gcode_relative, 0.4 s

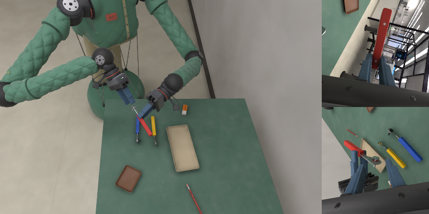R 726 -293 1046, 74 11 -66, -65 -15 -75, 42. L 810 -290 1030, 17 -95 -26, 5 -26 96, 15. Camera 1232 -590 1854, -41 40 -82, 60 79 8

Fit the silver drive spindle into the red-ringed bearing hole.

T1 G91 G1 X1.0 Y1.4 Z0.3 A-33.9 B4.3 C30.4 S41.5
T2 G91 G1 X0.5 Y1.0 Z0.0 A0.0 B0.0 C0.0 S0.0
